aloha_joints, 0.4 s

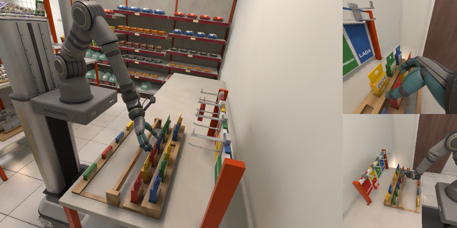R joints 20 32 12 127 53 -44 33, 512 -149 904, 71 1 -71, 0 -100 0, 62, tips 13 2 105, 18 76 105, 3 76 105. Torso joints 575. Base. Camera 650 -632 1313, -15 86 -48, 97 23 11
[0.342, 0.554, 0.205, 2.210, 0.927, -0.763, 0.573, 0.77, 0.013, 0.002, 0.105, 0.018, 0.076, 0.105, 0.003, 0.076, 0.105, 0.575, 0.000, 0.000, 0.000]

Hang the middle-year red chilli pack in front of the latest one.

[0.332, 0.750, 0.193, 2.144, 0.813, -0.857, 0.693, 0.76, 0.013, 0.003, 0.105, 0.018, 0.075, 0.105, 0.003, 0.075, 0.105, 0.575, 0.000, 0.000, 0.000]
